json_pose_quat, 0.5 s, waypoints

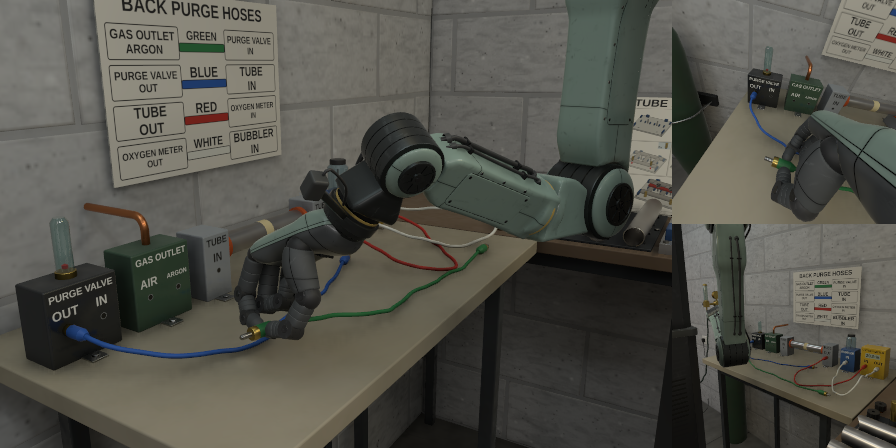R 280 424 908, 0 37 -93, 100 -9 -4, 2, tips 22 40 128, 24 69 130, 8 53 76, -14 50 68. Base. Camera -215 832 1207, 66 -71 -25, -73 -68 -1
{"arm": {"position": [0.280, 0.424, 0.908], "rotation": [0.142, -0.726, -0.661, -0.127], "gripper": 0.002, "thumb": [0.022, 0.040, 0.128], "index": [0.024, 0.069, 0.130], "middle": [0.008, 0.053, 0.076], "ring": [-0.014, 0.050, 0.068]}, "base": [0.000, 0.000, 0.000]}

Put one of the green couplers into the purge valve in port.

{"arm": {"position": [0.331, 0.457, 0.928], "rotation": [0.125, -0.838, -0.514, -0.135], "gripper": 0.000, "thumb": [0.024, 0.052, 0.123], "index": [0.026, 0.059, 0.125], "middle": [0.008, 0.054, 0.076], "ring": [-0.014, 0.052, 0.067]}, "base": [0.000, 0.000, -0.001]}
